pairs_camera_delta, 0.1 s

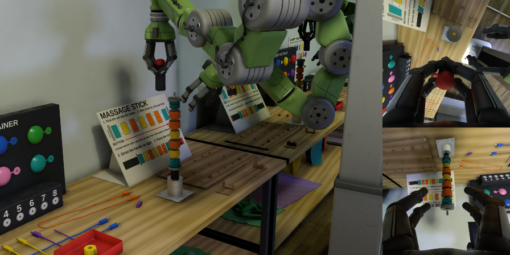R 19 -86 1502, -48 64 59, -63 22 -75, 70, tips 18 -43 147, 18 43 147, -18 43 147, -18 -43 147. L -97 -183 1469, 0 96 27, 96 7 -26, 0, tips 18 7 146, 18 -7 146, -18 -9 145, -18 5 145. Base. Camera 1414, 0 -96 -28

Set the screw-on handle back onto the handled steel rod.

R: position x=+0 y=+0 z=+0 rotation rx=+0.0 ry=-0.1 rz=+0.0 grip=-1 thumb thumb_x=+0 thumb_y=+0 thumb_z=+0 index index_x=+0 index_y=+0 index_z=+0 middle middle_x=+0 middle_y=+0 middle_z=+0 ring ring_x=+0 ring_y=+1 ring_z=+0 | L: position x=+26 y=-10 z=+39 rotation rx=+0.4 ry=+5.3 rz=+1.5 thumb thumb_x=-1 thumb_y=-10 thumb_z=-5 index index_x=+6 index_y=+15 index_z=-8 middle middle_x=+6 middle_y=+13 middle_z=-6 ring ring_x=+4 ring_y=-15 ring_z=-8 | base forward=+0 left=+0 turn_left=+0.0
